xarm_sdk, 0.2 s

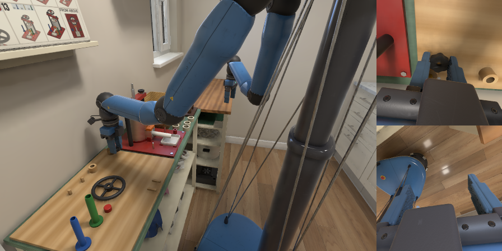R 323 -467 142, 0 0 -100, 0 -100 0, 94. L 592 212 59, 0 0 -100, -22 98 0, 32. Base. Camera -63 658 557, 46 -75 -47, -85 -53 1
right.set_servo_cartesian([322.6, -466.7, 141.9, -180.0, -0.1, 0.0])
right.set_gripper_position(850)
left.set_servo_cartesian([592.3, 212.0, 58.6, -179.9, -0.2, -167.2])
left.set_gripper_position(287)
base.move(0.0, 0.0, 0.0)

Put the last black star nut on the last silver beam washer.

right.set_servo_cartesian([322.9, -466.7, 141.8, -180.0, -0.1, 0.0])
left.set_servo_cartesian([593.3, 211.9, 59.8, -179.9, -0.2, -167.2])
left.set_gripper_position(3)
